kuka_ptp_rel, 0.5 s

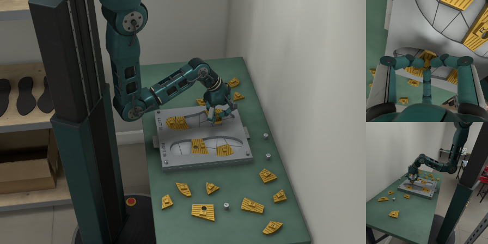R joints -48 -8 116 -16 -71 -157, 307 212 69, 0 -1 -100, -91 -42 1, 16, tips 0 -16 136, 14 8 136, -14 8 136. Torso joints 811. Base. Camera 629 -1075 1339, -24 67 -70, 94 33 0

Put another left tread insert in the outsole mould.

PTP_REL {A1 -1.31, A2 0.44, A3 -2.44, A4 0.93, A5 2.35, A6 -1.12}
GRIP(1.3)
